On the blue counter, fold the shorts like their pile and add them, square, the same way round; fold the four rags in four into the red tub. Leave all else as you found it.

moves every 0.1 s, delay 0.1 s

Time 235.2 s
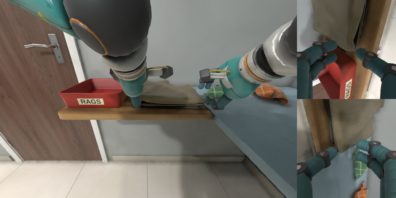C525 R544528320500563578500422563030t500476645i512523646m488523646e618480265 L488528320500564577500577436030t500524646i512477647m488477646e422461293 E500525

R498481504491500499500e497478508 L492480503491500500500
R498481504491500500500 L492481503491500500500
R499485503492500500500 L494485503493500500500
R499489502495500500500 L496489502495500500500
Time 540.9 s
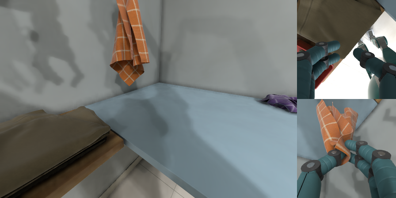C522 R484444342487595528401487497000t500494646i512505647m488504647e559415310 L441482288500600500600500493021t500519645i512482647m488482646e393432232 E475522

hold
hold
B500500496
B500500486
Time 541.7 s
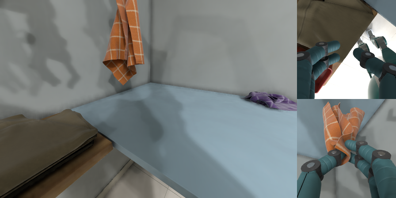C523 R489445345488595528401487500000t500494646i512505647m488504647e561416311 L445483292500600500600500490021t500519645i512482647m488482646e394432236 E475522

B500500434
B500500429
B500500427
B500500426
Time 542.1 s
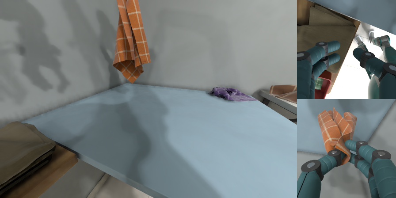C522 R484445345488595528401487499000t500494646i512505647m488503647e556417312 L440483292500600500600500491021t500519645i512482647m488482646e389433233 E475522

B500500429
B500500435
B500500442
B500500451
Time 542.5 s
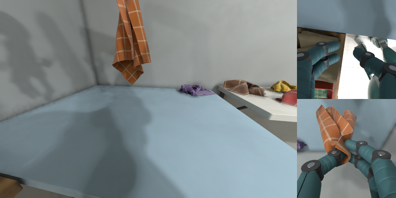C522 R485447346488595528401487501000t500494646i512505647m488503647e557419312 L440485294499600500599501489021t500519645i512482647m488482646e389435237 E475522

B500500461
B500500473
B500500487
hold
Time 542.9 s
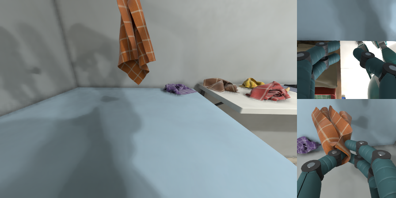C522 R484449345488595528401487499000t500494646i512505647m488503647e558421311 L439487292499600500600501491021t500519645i512482647m488482646e389437238 E475522

hold
B500500500
E501500
E516494
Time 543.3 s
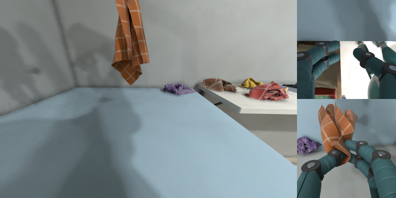C522 R483449345488595528401487499000t500494646i512505647m488503647e557421311 L439487292500600500600500491021t500519645i512482647m488482646e389437237 E475522

E542485
E567476
E575474
E559480
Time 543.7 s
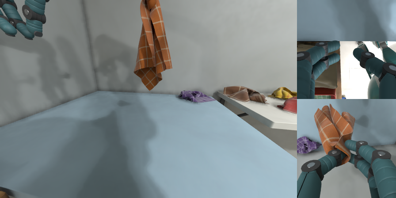C519 R500445347492595529402487513000t500494646i512505647m488503647e568416303 L448483301500600500597500477021t500519645i512482647m488482646e391432254 E486518

hold
hold
hold
hold
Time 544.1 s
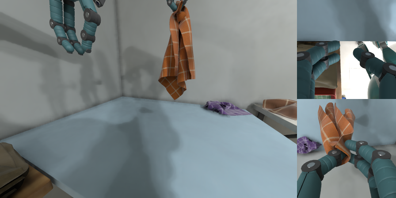C514 R522449344498595530406487533000t500494646i512505647m488503647e581420286 L463487309500600500590500457021t500519645i512482647m488482646e397436275 E495515

hold
hold
hold
hold
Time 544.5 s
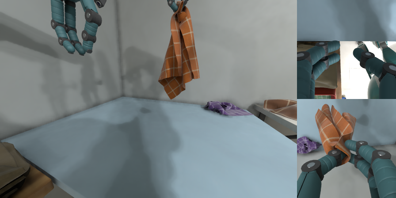C514 R523449344498595530407487534000t500494646i512505647m488503647e581420286 L463487309500600500590500457021t500519645i512482647m488482646e397436275 E495515

hold
hold
hold
hold
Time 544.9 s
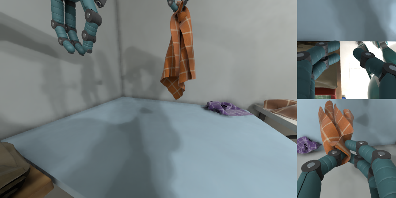C514 R523449344498595530407487534000t500494646i512505647m488503647e581420286 L463487309500600500590500457021t500519645i512482647m488482646e397436275 E495515

hold
hold
hold
hold
